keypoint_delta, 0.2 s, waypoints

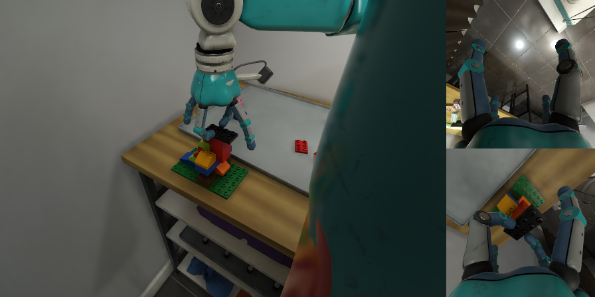R -12 248 348, 1 100 1, -55 2 -84, 24, tips 0 -19 111, 75 0 122, 0 18 111, -76 0 121. L -295 190 -511, 0 100 0, 53 0 85, 126, tips 0 73 123, 73 0 123, 0 -73 123, -73 0 123. Base. Head -58 40. Camera 376, 0 64 77, 100 0 0

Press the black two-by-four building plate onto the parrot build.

R500498500509500515490501485t500489500i509500496m500512500r491500495 L500500500 B500500500
